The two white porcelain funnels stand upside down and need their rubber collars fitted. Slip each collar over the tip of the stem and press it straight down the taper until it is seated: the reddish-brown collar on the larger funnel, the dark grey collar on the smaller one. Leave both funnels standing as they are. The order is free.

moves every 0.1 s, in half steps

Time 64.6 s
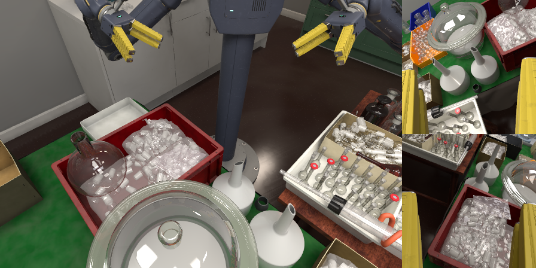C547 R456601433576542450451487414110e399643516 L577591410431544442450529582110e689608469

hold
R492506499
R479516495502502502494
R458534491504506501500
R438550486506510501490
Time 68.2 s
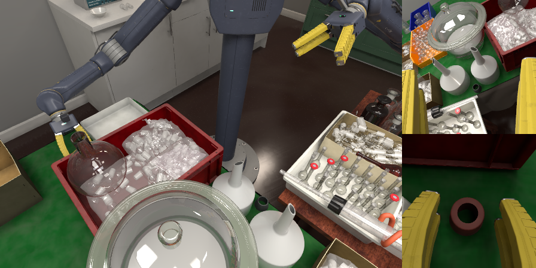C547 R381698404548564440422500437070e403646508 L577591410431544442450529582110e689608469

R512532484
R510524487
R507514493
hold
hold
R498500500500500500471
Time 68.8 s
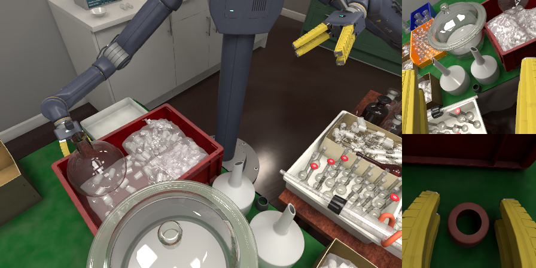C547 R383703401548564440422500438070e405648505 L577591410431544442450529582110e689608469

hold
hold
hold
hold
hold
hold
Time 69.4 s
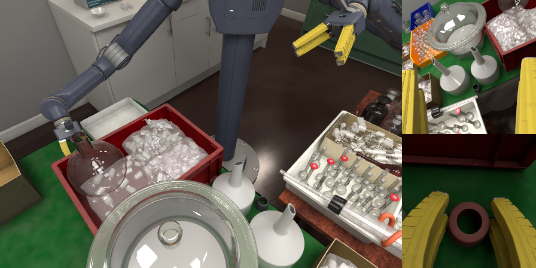C547 R383703401548564440422500438050e405647504 L577591410431544442450529582110e689608469

hold
hold
hold
R498484502500502500495e501502508
R497462506e494498517
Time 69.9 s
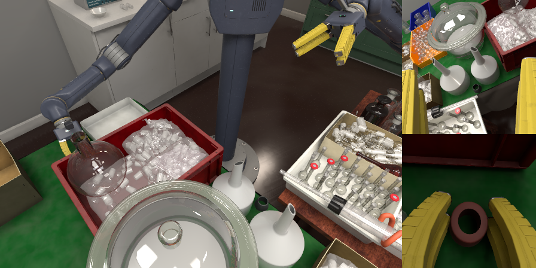C547 R383702401547564440421500438045e405648505 L577591410431544442450529582110e689608469

R493434511e483486526
R492414513e474476534
R494400517e469470536
R501394520e471468538
R505392522e473470536
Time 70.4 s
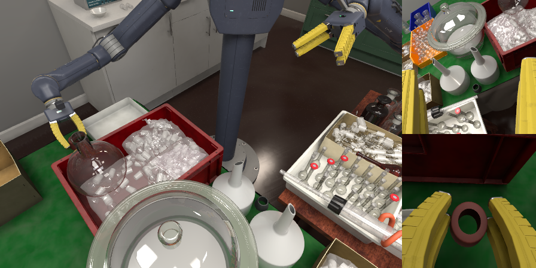C547 R382679405547565440421500439044e399642515 L577591410431544442450529582110e689608469

R509392523e474470534
R511398523500498498500e476470529
R511406521e479470523
R508428517
R506452511
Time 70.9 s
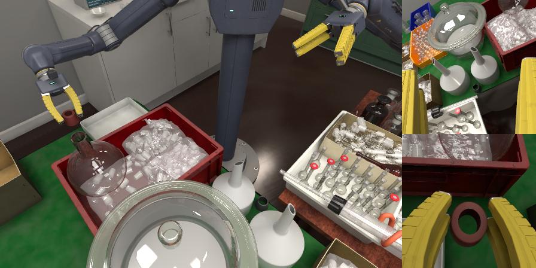C547 R384654411547565440421500438044e393634522 L577591410431544442450529582110e689608469

R503478504
hold
R500500500
hold
R502500500
R513496494
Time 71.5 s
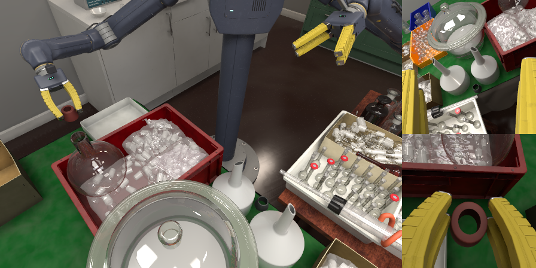C547 R385651411548564440422500438044e392633523 L577591410431544442450529582110e689608469

R530490486
R555480473500502500500
R574474464e515522478
R587470458498504500500e518524469
R593470457e515520464
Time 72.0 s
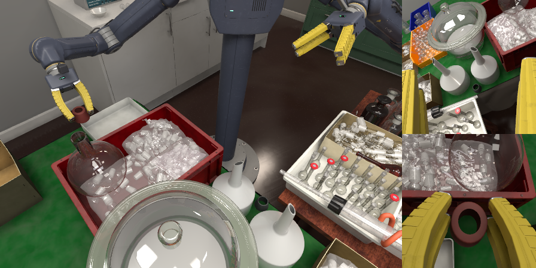C547 R400646404546564439420500440044e395637518 L577591410431544442450529582110e689608469

R595468457500502498500e515516458
R595470455500502498500e516516451
R597472455500504500500e517514447
R597472455e519512443
R595474455498502498500
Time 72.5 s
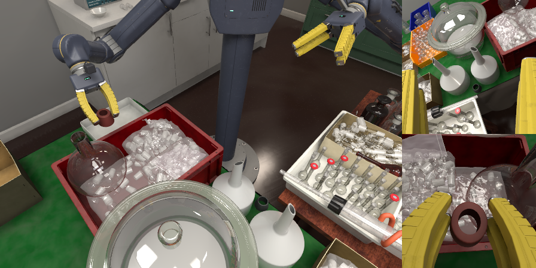C547 R426638392544565438419500442044e399641505 L577591410431544442450529582110e689608469

R597478455498504498500
R597482455e529512430
R597484455500502500500e534512425
R599486453500502500500
R599488453500504500500
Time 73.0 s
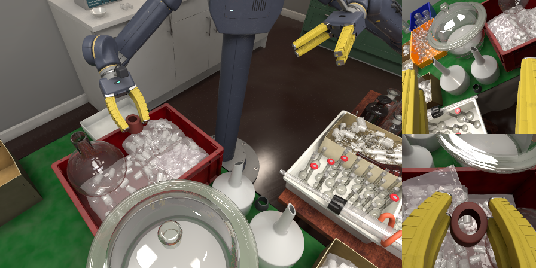C547 R453633380542565436417500444044e407643486 L577591410431544442450529582110e689608469

R599490455
R599492455500504498500
R599496455e539494430
R599498455498502500500e525476432
R597498455498502500500e521468431
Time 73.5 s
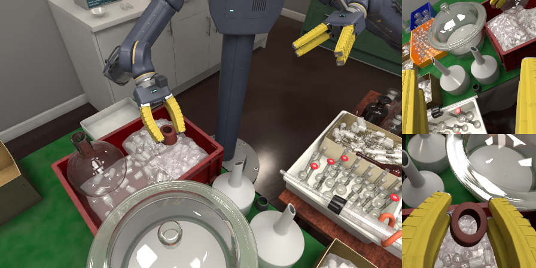C547 R480631367540565435415500447044e417641466 L577591410431544442450529582110e689608469

R599498455500504498500e529470430
R599500453500504498500e533464427
R599500455e543468428
R597500455500502500500e545464429
R599500455500504500500e539446426
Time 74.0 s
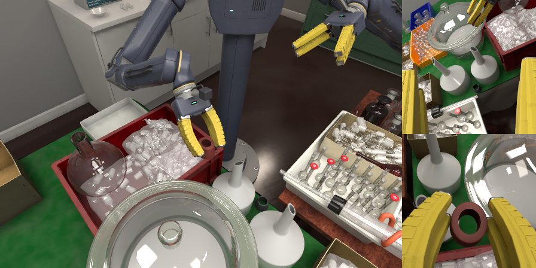C547 R507631355538564434413500450044e427632446 L577591410431544442450529582110e689608469

R599500453e534430423
R597500453500502498500e541428426
R597500453500504498500e553432430
R597500455e566440435
R593500457500502500500e573450442
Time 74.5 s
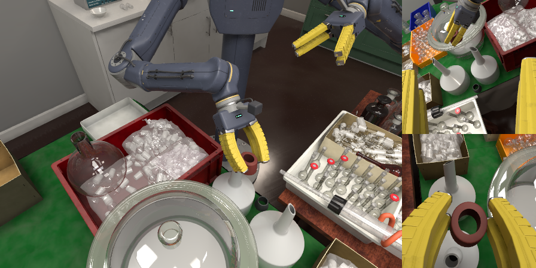C547 R533631343536564432412500453044e441614427 L577591410431544442450529582110e689608469

R586500460500502500500e575460454
R566500469e560474468
R542500480502502500500e542486480
R519500489e521494491
Re506500497
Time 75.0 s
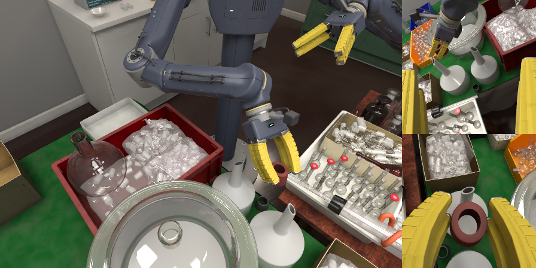C547 R548631335535565432411500454044e455608419 L577591410431544442450529582110e689608469

hold
hold
R508502485e507486493
R516502470e520474485
R522502455e536476483
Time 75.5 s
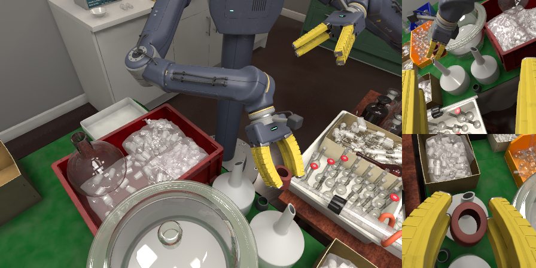C547 R550631332535564432411500454044e457605417 L577591410431544442450529582110e689608469

R527504448e549488485
R527506446e553494487
R526510452
R516518468
R508526485
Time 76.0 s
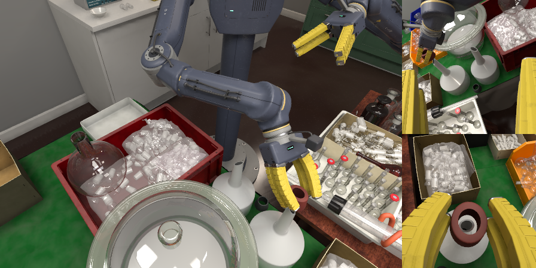C547 R557633320535565432411500454044e470603414 L577591410431544442450529582110e689608469

R501532496
R502532500
R500536500
R500540500500500500490
R500550500
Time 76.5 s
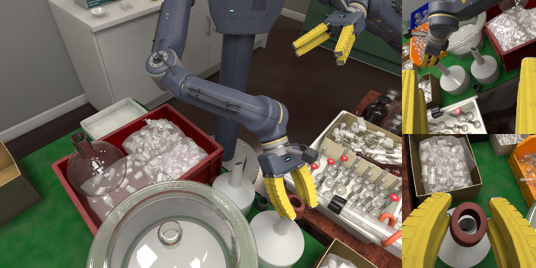C547 R557643319535565432411500454044e471609416 L577591410431544442450529582110e689608469

R500556500
R500558500
R498558500
R500554500
R500548500
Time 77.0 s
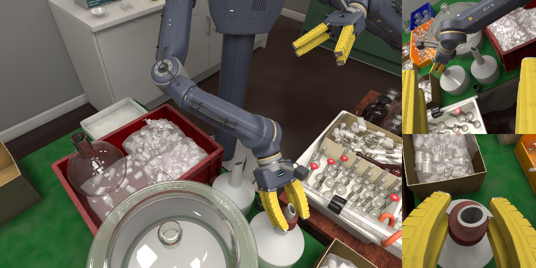C547 R557658319535565432411500454046e474617419 L577591410431544442450529582110e689608469

R500536502
R498530502
R500524500
R500526500
R500532500500500500500
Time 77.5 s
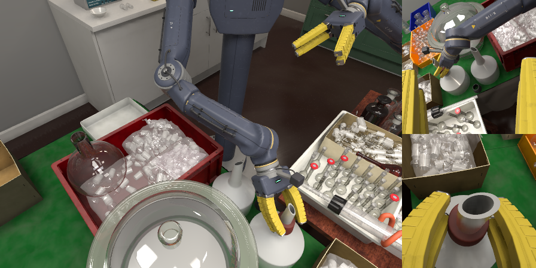C547 R557664319535564432411500454048e476621420 L577591410431544442450529582110e689608469

R498540500
R498538500502502502490
R498532502502502502490
R498526502502502500490
R498526500502502500490
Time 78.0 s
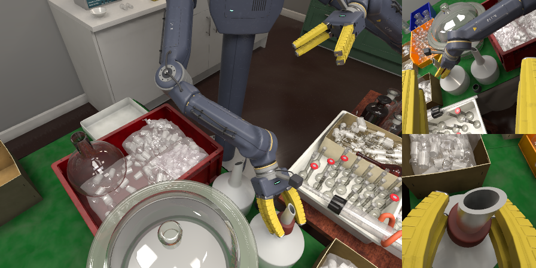C547 R557666319535563431411500454051e476622421 L577591410431544442450529582110e689608469

hold
hold
R498514502
R498504502
R500498500
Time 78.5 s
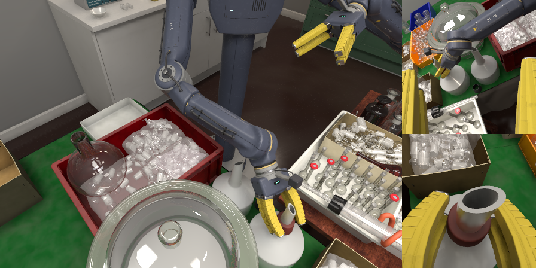C547 R557666319535564431411500454050e476622421 L577591410431544442450529582110e689608469

R500492500
hold
hold
R502496500
R500500500500500500521
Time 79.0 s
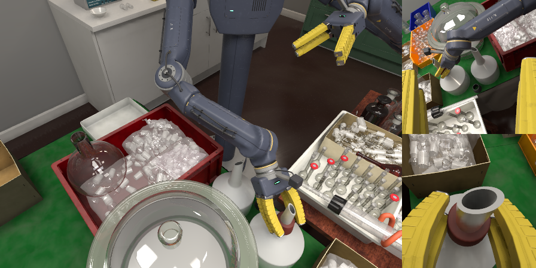C547 R557666319535564432411500455049e476622421 L577591410431544442450529582110e689608469

hold
R500500500
hold
hold
hold
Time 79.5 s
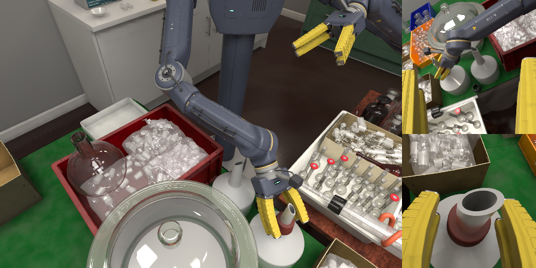C547 R557666319535564432411500455071e476622421 L577591410431544442450529582110e689608469

R500502500
hold
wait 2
R495488511 L499512490503502496497
R489474524 L495528476507504491489
R477456539 L490546457512508482500
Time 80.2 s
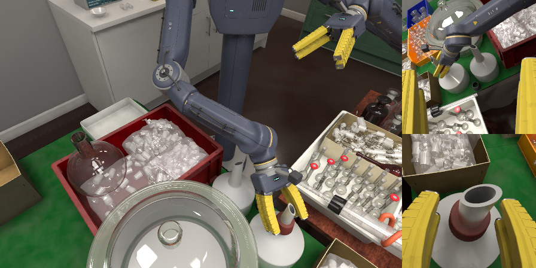C547 R556664321535564431411500455071e473621421 L577594408432547444452529583110e688607467

R469440553e423474500 L486564443517510476480
R457430558e409458498 L485576433519512473500
R447428559e405450501 L485580431520512471476
R436430553 L487580429520512471500
R426432548 L487580429520512469489
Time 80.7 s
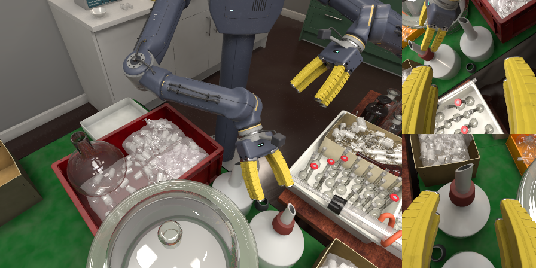C547 R544646336534564431411500455071e450612422 L573614390441571462469523592083e678603453

R421436547 L487580429520512469500
R420440547 L485578429520512469488
R416448548 L487580429520510469500
R412456550 L487580429518510469490
R408466553 L485584433518510471500
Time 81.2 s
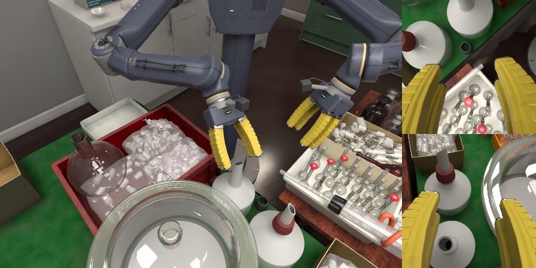C547 R522631349535564431411500455071e426603430 L570636371460590484485511598059e659596435

R406474553 L482588440517510476493
R404484553e410474566 L479594450513508480500
R404488555 L479600460508506483497
R402488555 L478606473504504487500
R404490555 L476606483501502492500
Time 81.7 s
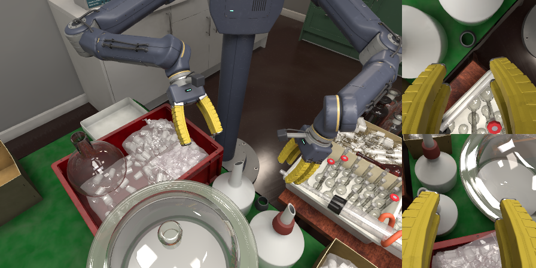C547 R496626364535564431411500455071e402597449 L564661359475597498493500600052e635599425

R410492552 L475604493499500496500e448560505
R418492547 L477596497
R436494537 L484574500
R459496524 L488548500
R479498511 L492524499
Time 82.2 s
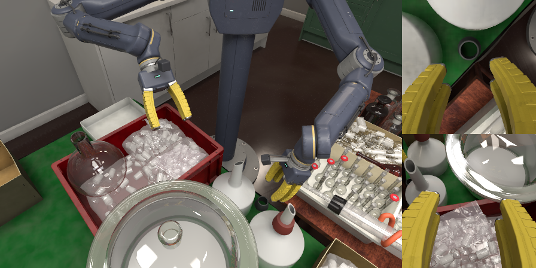C547 R477624375535564431411500455071e388591467 L559683357477597499494500600052e625611426

L498508500
R500500500
hold
L498502500
L498510500
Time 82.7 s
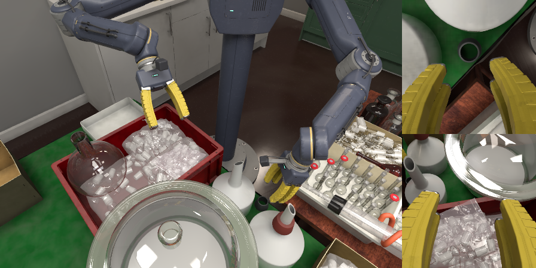C547 R476624375535564432411500455071e387591468 L559684357477597498493500600052e624611426

L496522499
L492538499
L488550500
L488550500
L490544499
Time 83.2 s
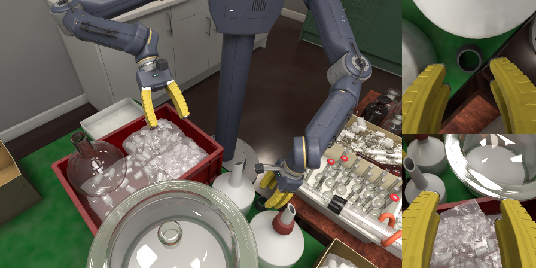C547 R476624375535564432411500455071e387591468 L557694357477597499493500600052e618616427

L490542501
L490540499
L492534499
L494528499
L498516500
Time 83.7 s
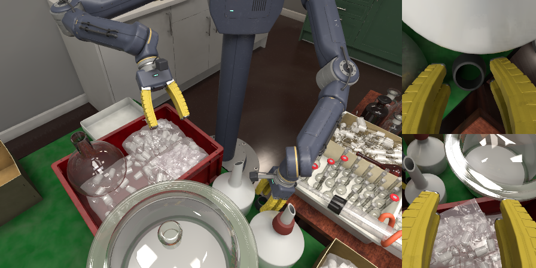C547 R476624375535564432411500455071e387591468 L555703357477597499493500600052e611621428

hold
hold
L500500498500500500473
hold
L500498500
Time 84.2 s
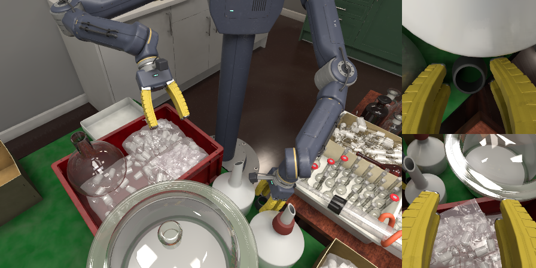C547 R476624375535564432411500455071e387591468 L554705357477597498493500600052e611621428

hold
hold
hold
hold
hold
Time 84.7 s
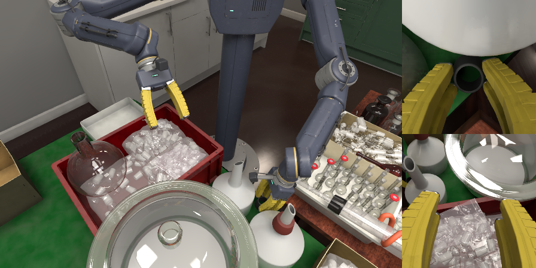C547 R476624375535564432411500455071e387591468 L554704357477597498493500600033e611621428

hold
hold
L504486499
L508466501
L514438500
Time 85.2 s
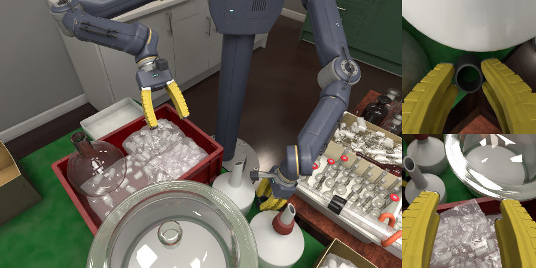C547 R476624375535564432411500455071e387591468 L555701357477597498493501600030e614619428

L518422502
L518412500e547462490
L514408500
L510400501
L506392501
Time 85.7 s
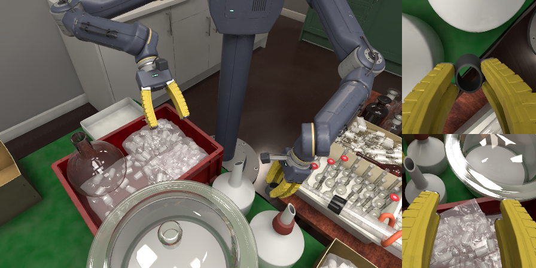C547 R476624375535564432411500455071e387591468 L559678357477597498493501600030e627608425

L500388500
L496390501
L486390502
L474394503e492442485
L454402506e474448483
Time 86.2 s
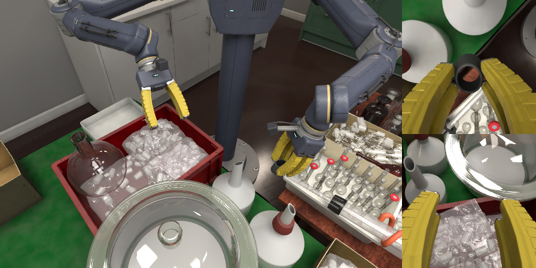C547 R476624375535564432411500455071e387591468 L557648358477597498493500600030e630591421

L437416508
L419446511
L411476512
L427496510
L452502506
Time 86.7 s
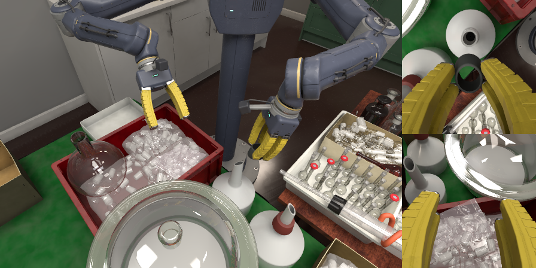C547 R476624375535564432411500455071e387591468 L537635360477597499493500600030e616583418

L478504503
L492502501
hold
hold
L486504498
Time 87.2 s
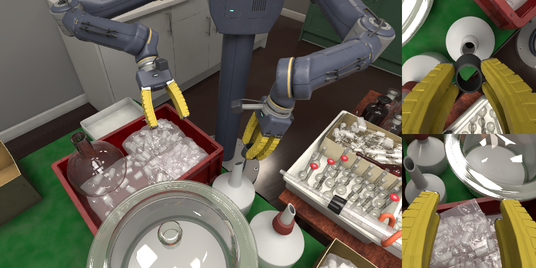C547 R476624375535564432411500455071e387591468 L534636361477597498493500600030e614583417

L469510498
L467520498
L478526499
L488530500
L494530501
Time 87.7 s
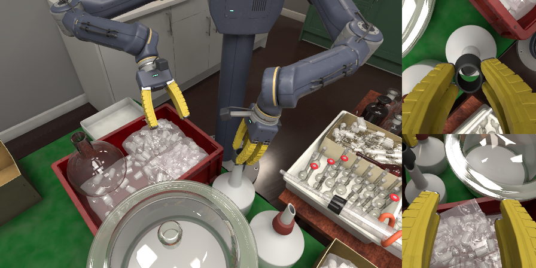C547 R476624375535564432411500455071e387591468 L527642360477597498493500600030e607586417

L500532500
L502532500
L500540500e497532506
L500548500500500500490
L500554500
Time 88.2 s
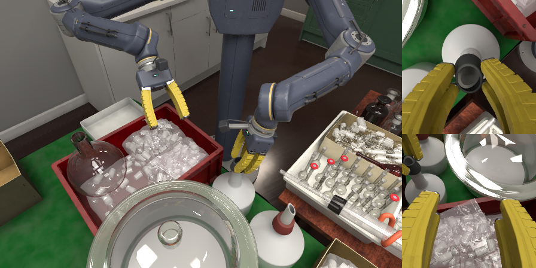C547 R476624375535564432411500455071e387591468 L528653360477597499493500600030e606593418

L500556500
L500558500
L500558500
L500550500
L500542500
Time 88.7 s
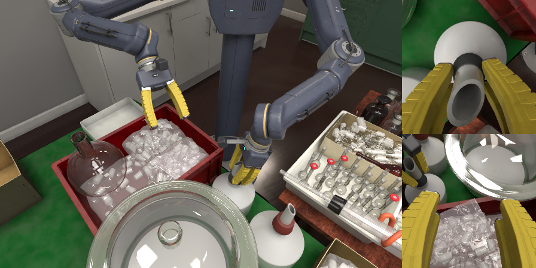C547 R476624375535564432411500455071e387591468 L528668360477597499493500600032e604602420

L500532500
L500528500
L500524500
L502528500500500500490
L502536500500500500490
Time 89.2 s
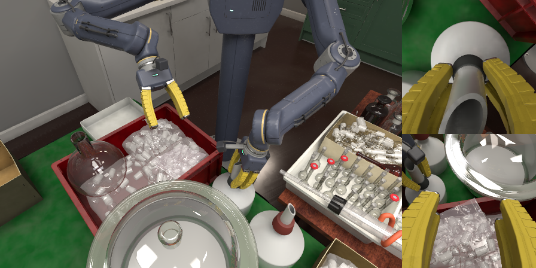C547 R476624375535564432411500455071e387591468 L527672361476597499494500600035e602605421

L504540499500500498490
L504538499500500498490
L506534499500500498490
L506528499500500498490
L504526499500498498490
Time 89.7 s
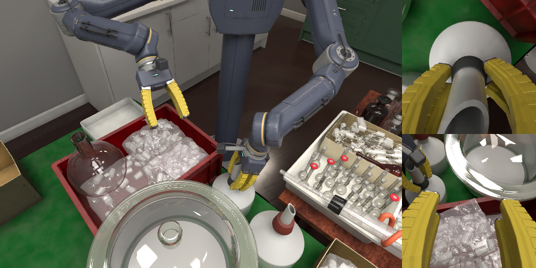C547 R476624375535564432411500455071e387591468 L527674361476597499494500600038e602606422

L504526499500498498490
hold
hold
L504508499
L504490499
